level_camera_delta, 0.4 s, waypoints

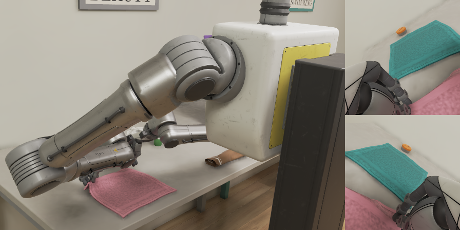R -111 624 1305, -8 100 -4, -76 -3 65, 0, tips 20 58 129, 27 62 136, 6 49 130, -11 53 131. L -227 624 1170, 3 100 8, 79 3 -61, 0, tips 19 -50 131, 25 -63 136, 5 -60 135, -11 -54 131. Base. Camera 667, 2 31 95, 100 -7 0

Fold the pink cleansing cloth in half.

R498501502t497484504i498498500m501512505r500509500 L500500500t503471483i496526488m500511495r500500500 B500500500
